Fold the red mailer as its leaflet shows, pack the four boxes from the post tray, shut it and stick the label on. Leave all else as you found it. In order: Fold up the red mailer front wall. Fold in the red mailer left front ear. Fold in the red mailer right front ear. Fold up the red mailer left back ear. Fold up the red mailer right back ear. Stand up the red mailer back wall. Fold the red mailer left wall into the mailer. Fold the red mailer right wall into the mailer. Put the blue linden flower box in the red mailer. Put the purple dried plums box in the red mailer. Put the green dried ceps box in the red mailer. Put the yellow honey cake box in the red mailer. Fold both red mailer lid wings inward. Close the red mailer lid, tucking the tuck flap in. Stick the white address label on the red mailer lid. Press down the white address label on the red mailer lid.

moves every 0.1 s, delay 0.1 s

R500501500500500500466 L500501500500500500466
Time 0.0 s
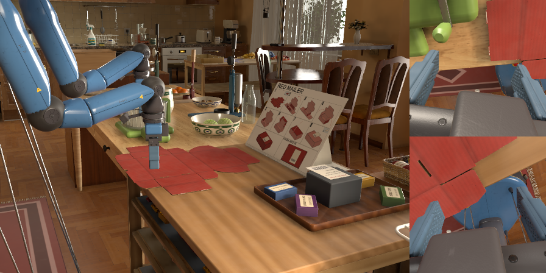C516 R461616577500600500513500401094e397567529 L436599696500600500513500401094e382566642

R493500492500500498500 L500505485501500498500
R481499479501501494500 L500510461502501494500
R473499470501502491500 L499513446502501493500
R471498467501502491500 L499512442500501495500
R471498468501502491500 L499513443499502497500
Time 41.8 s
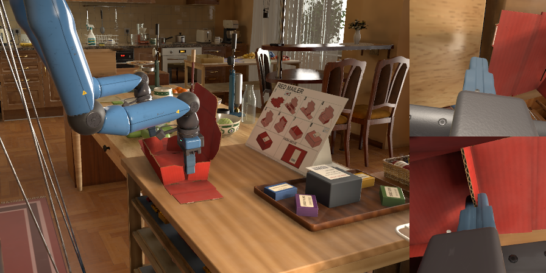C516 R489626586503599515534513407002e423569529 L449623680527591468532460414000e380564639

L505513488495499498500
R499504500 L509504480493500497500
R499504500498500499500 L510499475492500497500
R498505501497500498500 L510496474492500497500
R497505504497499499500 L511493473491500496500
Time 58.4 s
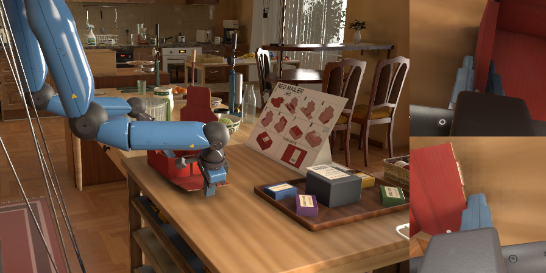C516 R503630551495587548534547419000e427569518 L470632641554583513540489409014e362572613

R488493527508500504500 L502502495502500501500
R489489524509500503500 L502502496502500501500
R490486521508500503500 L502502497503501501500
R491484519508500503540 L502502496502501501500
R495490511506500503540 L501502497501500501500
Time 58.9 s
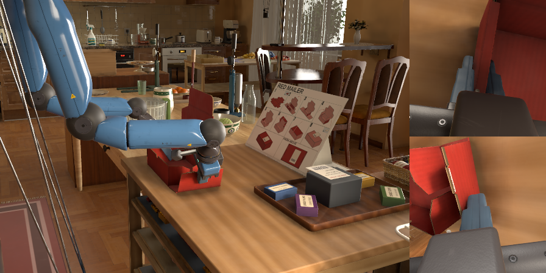C516 R498623563489579560531560427000e425570518 L470632641550584521540499408014e363572613

R499497503504500502540
R501500500503500501540 L501502499500500500500
R500501502502500501540
R495501512503500501540
R490502524503500501535
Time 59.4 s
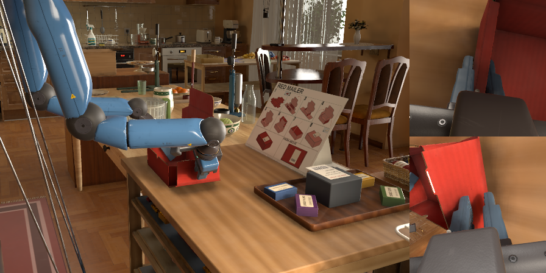C516 R497620566487574566529567431024e426570518 L470632641550584522540500408014e363572613

R488502529503500502500
R489502530503500501500
R490502529
R491502528
R493503523496501498500
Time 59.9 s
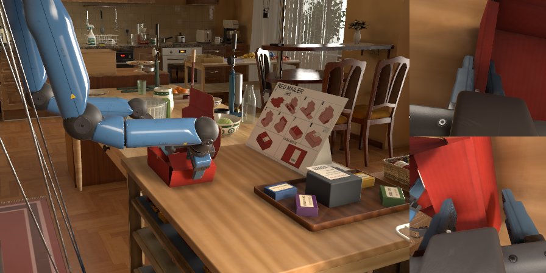C516 R491620581485570570528571435059e423570521 L470632641550584522540500408014e363572613

R495505517490501495500
R498507510486501493500
R500509504483501491500
R501510501481501490500
R502511500481501490500
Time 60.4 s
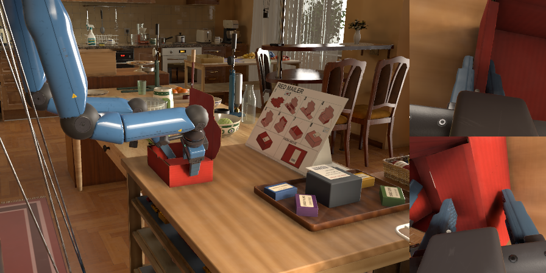C516 R489622589494584554533553422059e420571523 L470632641550584522540500408014e364572613

R503513499482501489500
R504514497484501488500
R504514495485502486500
R505514493487502484460 L500502500500500500510
R504509495493501485460 L500502500500500500505
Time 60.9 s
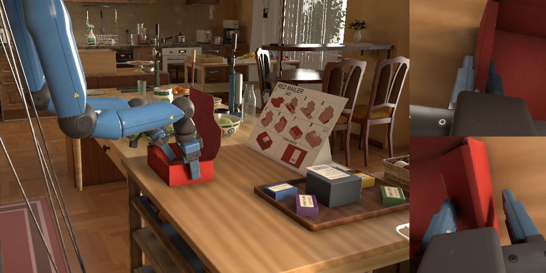C516 R490628588516596524538516409060e418571525 L470632641550584522540500408014e363572613

R502504497497500487460
R502502498499500489500
R503502498499500489471
R504502498499500489500
R504503497499500489500 L500502501501500500500
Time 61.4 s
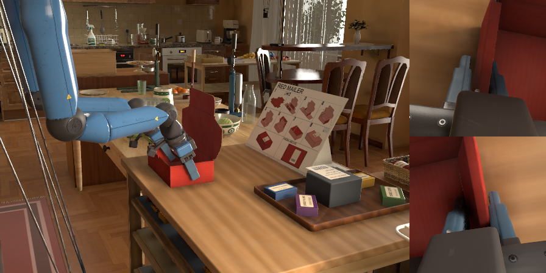C516 R492630587539591517540500408027e411572522 L470632640550584522540500408020e363572613

R504505496496501489500 L500501502506501502500
R504507495495501490490 L500500503509501504495
R504507496496501494500 L500500503507500503500
R502508496 L501501502
R502511497 L501504501
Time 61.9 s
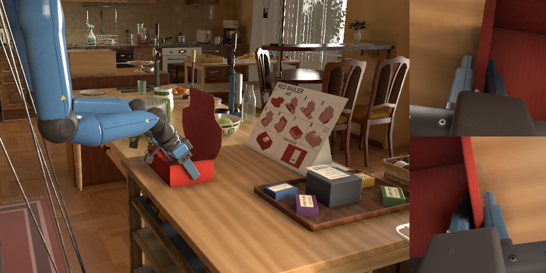C516 R493630586552584516540492409018e408572519 L470632641547583529539510408017e364572613

R501515497498501499495 L501506501501500501496
R501517498 L501509501
R501518498 L500512501
R501517499498501500500 L500514501
R501519499497501499500 L500516501
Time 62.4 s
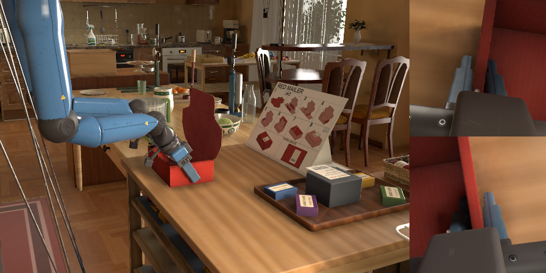C516 R493632585553583515540491409017e409572519 L470632641547583529539510408018e365571613

R502520499 L501518501502500501500
R502522498 L501519502503500501500
R502522498497501498500 L501519502
R502522498497501498510 L501519502503500500510
R502521499498501497507 L501519502503500500507
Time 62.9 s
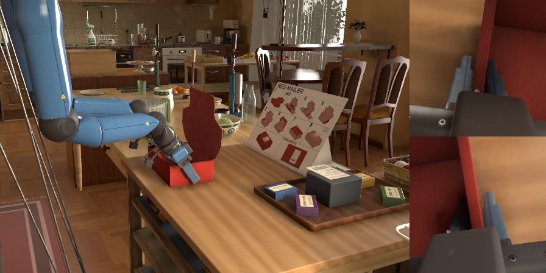C516 R493633585552584514540490409017e410572520 L470633641546584529538510408017e366571613

hold
hold
hold
R503520499
R503519499499502497536 L502517502502499498536
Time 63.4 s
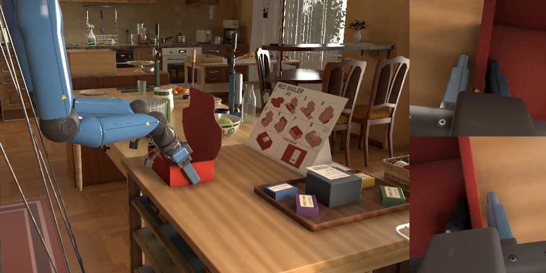C516 R493633585552585513540490409024e410572520 L470633641545584529538511408024e367571613

R503513499501502498500 L502511501501499498500
R502506500503502498500 L502504501499499497500
R502499501504502498500 L502497500498499496500
R502494501504501498500 L503491500498499495500
R501494500503501498500 L502492500
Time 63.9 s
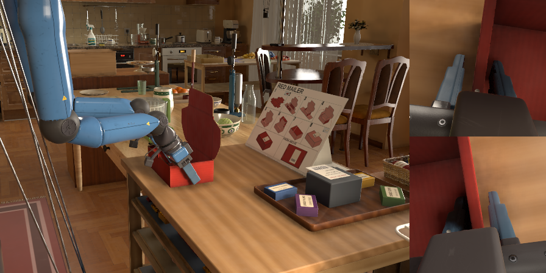C516 R493633585550585515540493408035e408572519 L470632641546585526538508408041e365572613

hold
R500501500
hold
hold
hold
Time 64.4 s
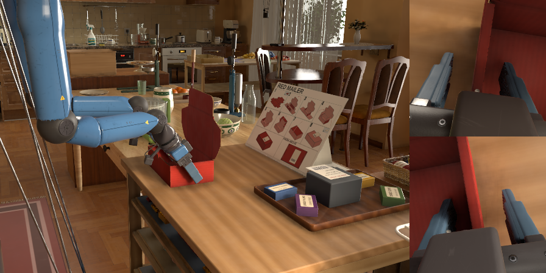C516 R493631585552584517539495408060e408572518 L470630641548584526539506408060e364572613

hold
hold
hold
hold
L500502499
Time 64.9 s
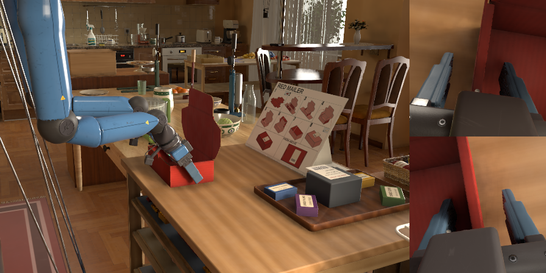C516 R493631585552584517539495408060e408572518 L470630641548584526539506408060e364572613

R500503499
hold
hold
hold
R500477500500502501512 L500477500500504500534
R500452500500504502500 L500453499500508500500
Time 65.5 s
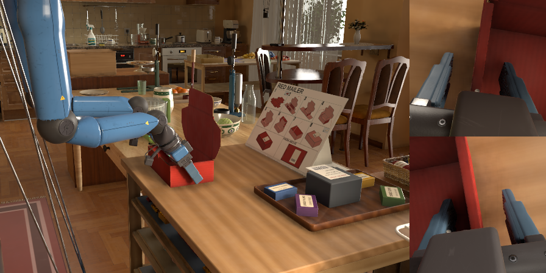C516 R493631585552584517539495408060e408572518 L470630640548584526539506408060e364572613

R499445499500507504500 L500445498500513499500
R498446495500511505500 L498446499500517497500
R495448487501514507500 L493448504501522495500
R492451478501517508500 L487450508503527494500
R489457469501517507500 L480453513505528493500
